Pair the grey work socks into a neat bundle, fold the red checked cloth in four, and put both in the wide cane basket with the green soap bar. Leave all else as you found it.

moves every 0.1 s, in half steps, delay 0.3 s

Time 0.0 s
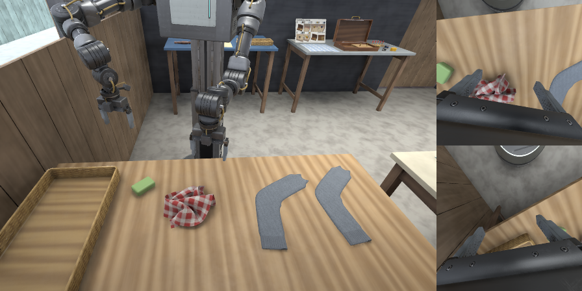C538 R397632451500600500598500478110e358539490 L497637409500600500598500478110e521592483

hold
B500500503
B501500511
B503500523
R502500499 L502500499 B504500535
R505500497 L505502497 B505500546
B506500555
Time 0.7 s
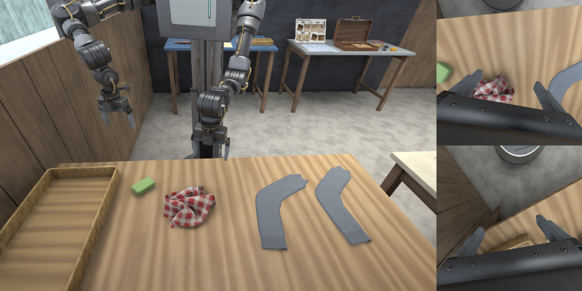C538 R400632449500600500598500481110e360539486 L501637410500600500598500481110e523592483

L504500501 B507500563
R502500501 B508501571
L501500502 B508501577
L504500501 B509501581
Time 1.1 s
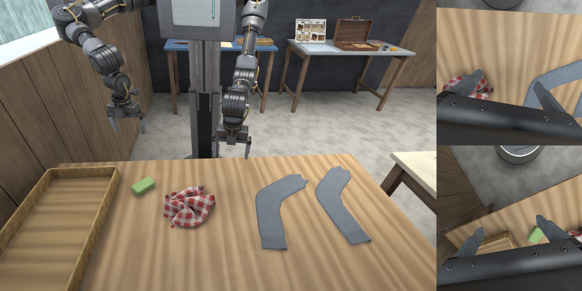C538 R422632434500600500600500498110e373539467 L528637413500600500600500498110e535592488

B509501583
R502498501 B509501584
R502498501 B509501582
B509501581
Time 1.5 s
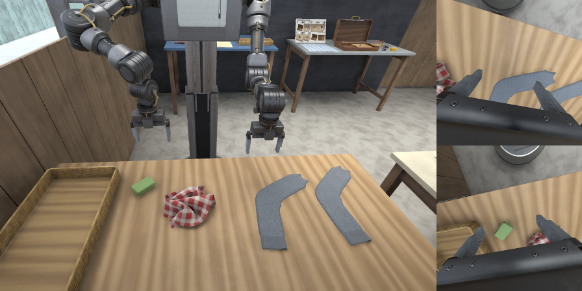C538 R450633422500600500598500518110e398539442 L558637423500600500598500519110e551592500

B508501576
B507501570
B507501563
B506501554
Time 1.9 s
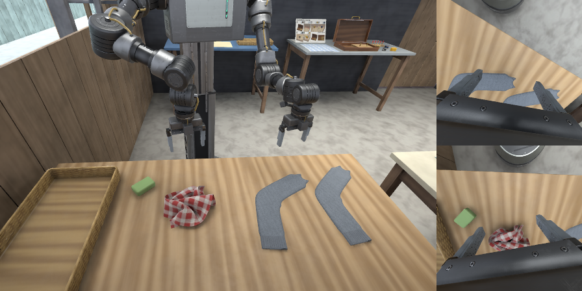C538 R484632415500600500591500540110e429539423 L589638441500600500591500540110e564592514

L496500499 B505500544
R496500499 B504500533
B502500522
R496500499 B501500511
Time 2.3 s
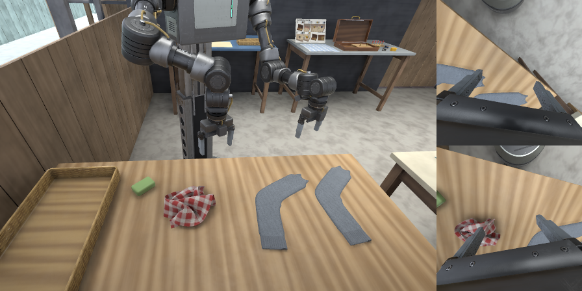C538 R510632416500600500583500555110e452539415 L608638459500600500583500556110e571592526

R494500500 L497498497 B504500503
B513500500
B524500499
B536500499
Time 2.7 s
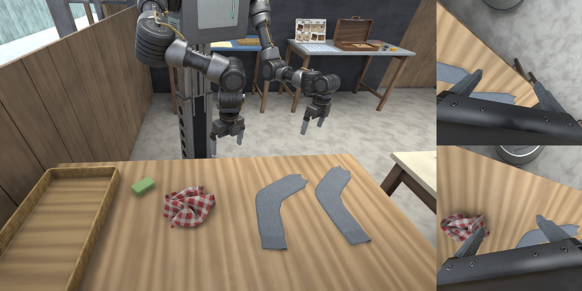C538 R513632416500600500581500558110e458539412 L611637462500600500581500558110e573592529

B546500498
B555500497
R503502497 B560500497
B565500498
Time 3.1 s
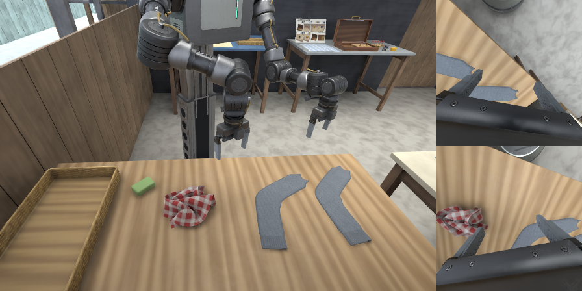C538 R523632403500600500581500558110e466539402 L621637449500600500581500558110e581592518

B566500499
B566500499
B564500499
B561500499
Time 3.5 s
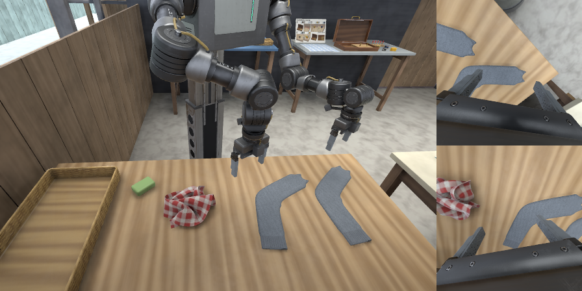C538 R535632384500600500582500558110e480539381 L633637429500600500582500558110e596592497

B556500499
B546500499
B536500499
B527500500
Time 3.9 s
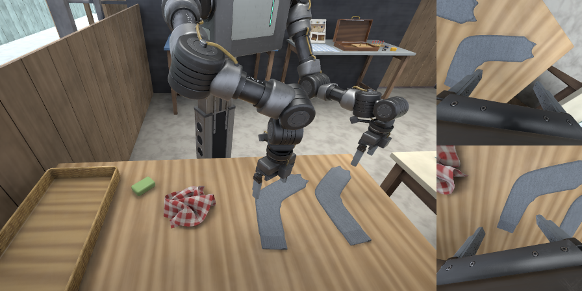C538 R550633363500600500582500557110e495539360 L648638408500600500582500558110e610592476

B516500500
hold
hold
hold
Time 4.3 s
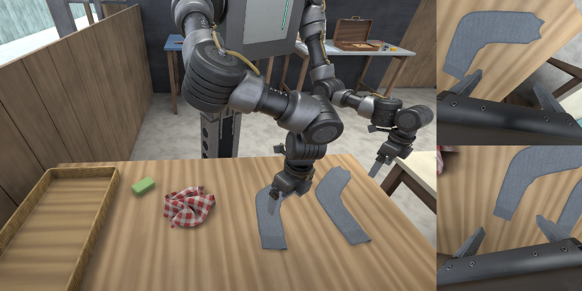C538 R556633353500600500582500557110e501539350 L655638398500600500582500557110e617592466

hold
hold
hold
hold
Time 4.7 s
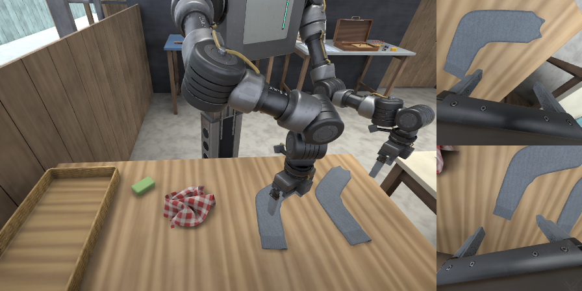C538 R556632354500600500582500557110e501539350 L654637399500600500582500557110e617592466

hold
hold
R498470493500482500490
R496442482500464500476
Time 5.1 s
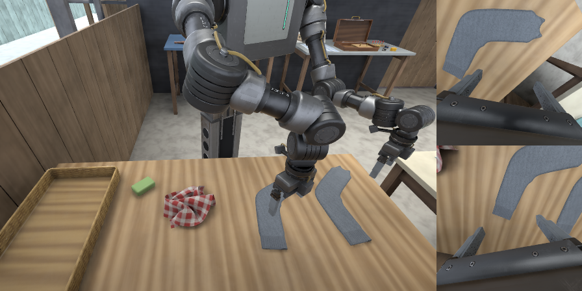C538 R556633353500600500582500557110e501539350 L655638398500600500582500557110e617592466

R496414474502450499500e490418483
R493408473502444501475e491408485
R493398473502440501500e494394490
R493400473502438501487e493396494
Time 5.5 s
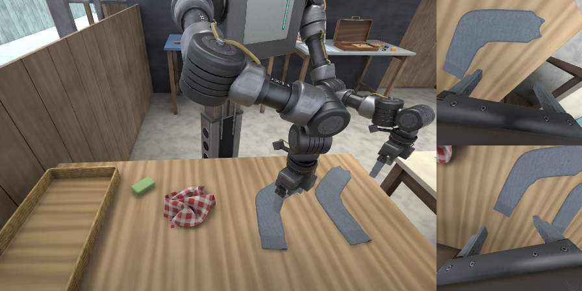C538 R556623350500600501569499572086e500531348 L655638398500600500582500557110e617592466

R493398471502438499500e488400499
R491404473502440501490e489416503
R494410474500448500500e492416508
R495428478500456500500e499430510
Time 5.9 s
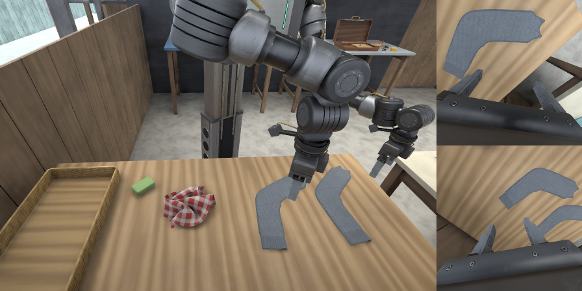C538 R554601344501600502528498596053e498511347 L655638399500600500582500557110e617592466

R497456489500474500500e498456508
R499482496502490501500e497482503
hold
R501502498500500500500
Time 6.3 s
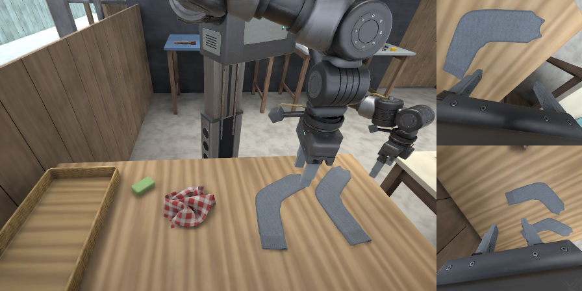C538 R553589341500600502504498600050e497497349 L655638398500600500582500557110e617592466

hold
hold
hold
L509496498497500495500
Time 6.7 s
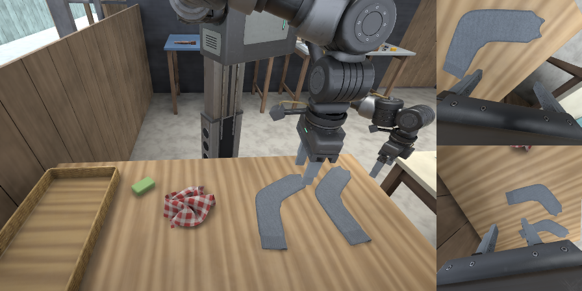C538 R553589340500600503503497600050e497497349 L655638398500600500582500557110e617592466

L520490493493502488500
L535482486489502479500
L544472481483504471500
L548460473476508465500
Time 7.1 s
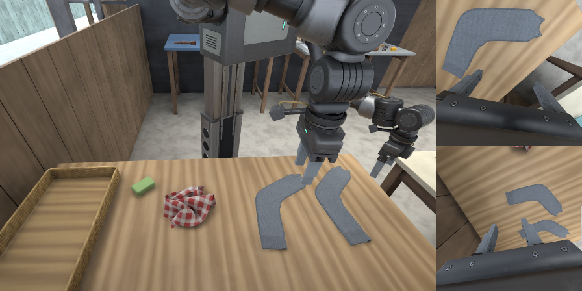C538 R553589341500600503503497600050e497497349 L656637398504600498582498557110e618593467

L544450466471514459500
L531440459466520458500e543506550
L506432452460528456500e548506560
L474430450456538462500e553502566
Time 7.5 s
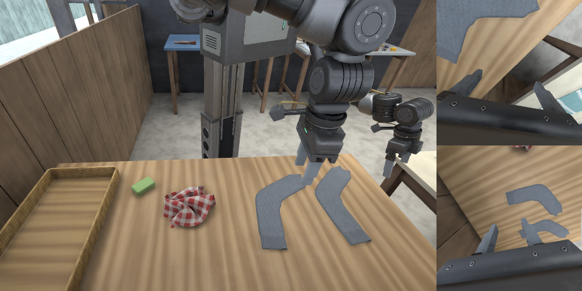C538 R553589341500600503503497600050e497497349 L665629393525595483583487554110e623594473

L446436438457552466500e556494556
L438440422464562472500e560476530
L433444408470570473500e564460502
L416434395472578472500e567444480
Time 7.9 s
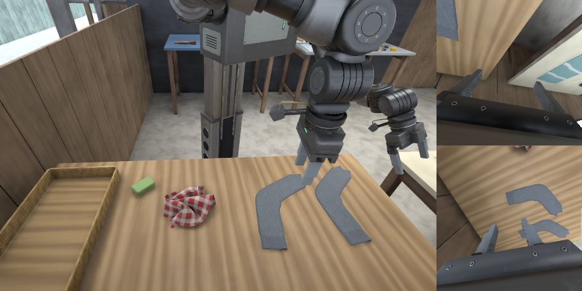C538 R553589341500600503503497600050e497497349 L662616382541576450590476538110e634594484

L375412391471588470500e566430459
L335394403473598468500e563414442
L312400436478604467500e558404435
L313428478487604470500e555394440
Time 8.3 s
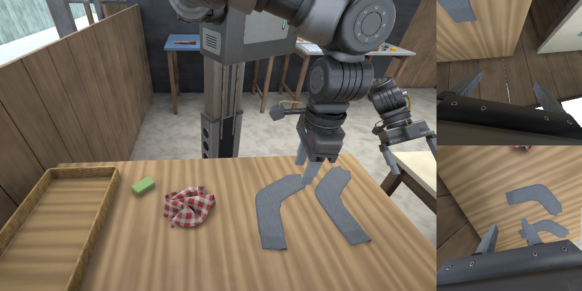C538 R553589341500600503503497600050e497497349 L645603363520557420592461496110e646584481

L326454517495600470500e550388443
L334462543500596467500e537382437
L337464561502590461500e519382428
L346466574501586457500e502376422
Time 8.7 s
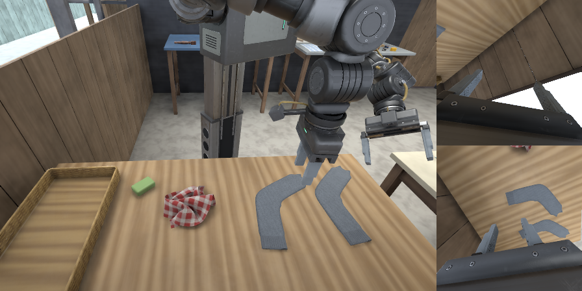C538 R553589341500600502503498600050e497497349 L609588356473549417560441446110e657564469

L368480587504580453500e491376425
L404498599507574450500e484374434
L441510607511568449500e480372443
L479520604514560448500e477376455
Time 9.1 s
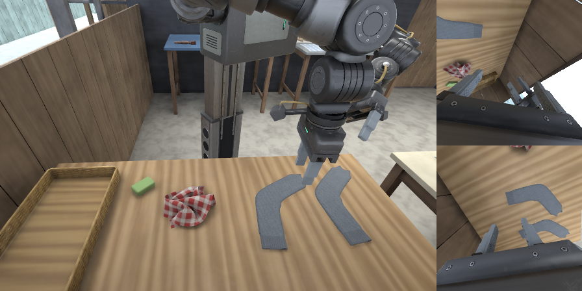C538 R553589340500600503503497600050e497497349 L577583373446565446496434425110e659541456

L509524600516552448500e469382461
L533522593516546448500e467390469
L552520586517540451500e467400477
L561510574516532455500e471402486
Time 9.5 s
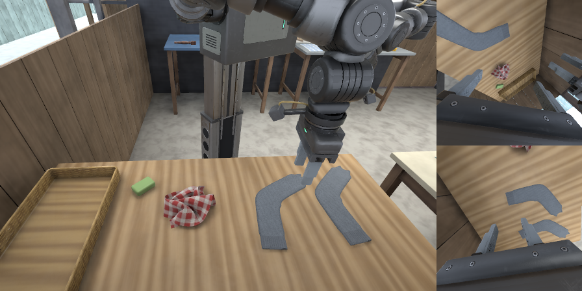C538 R553589341500600502503498600050e497496349 L574588393457586473447451431110e655518446

L568506565517526459500e470414490
L568500557516520463500e467428491
L561494545512516468500e472440495
L553494536511512474500e474452495
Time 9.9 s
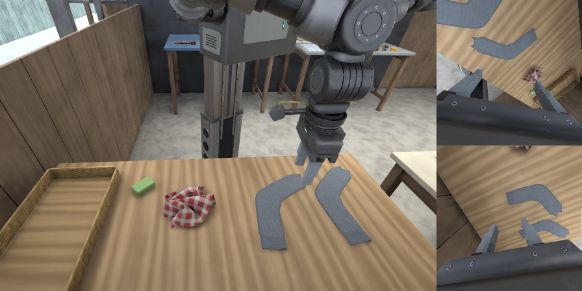C538 R553589341500600503503497600050e497497349 L584590407477597488424475440110e649499443

L543494526509508480500e482464497
L528494518505506487500e486476498
L514498510e494486500
L505498503e496494501
